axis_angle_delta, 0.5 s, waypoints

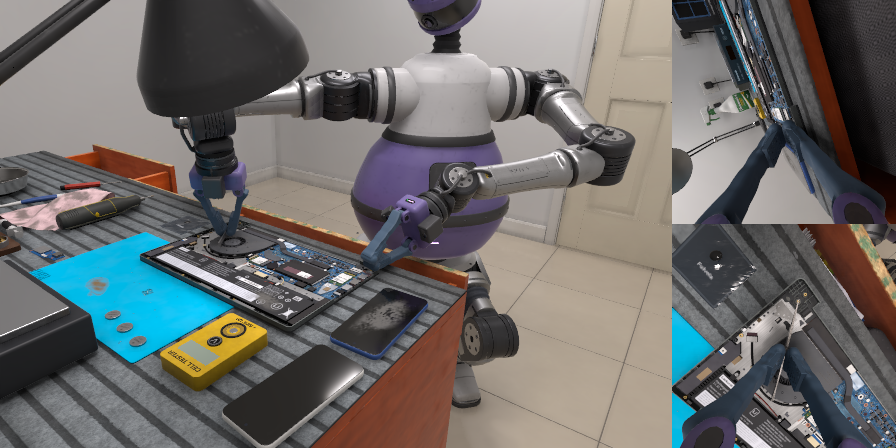R 379 -507 792, -20 3 -98, 16 99 0, 1. L 524 -267 784, 47 -79 -39, -20 33 -92, 0. Camera 1191 -418 1126, -92 13 -38, 13 99 1

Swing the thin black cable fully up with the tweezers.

right position: 0.4 0.3 2.8; rotation: 0.04 -0.31 0.95 31.4; gripper: 0.0
left position: 0.2 0.0 -0.4; rotation: 0.93 0.25 -0.26 1.0
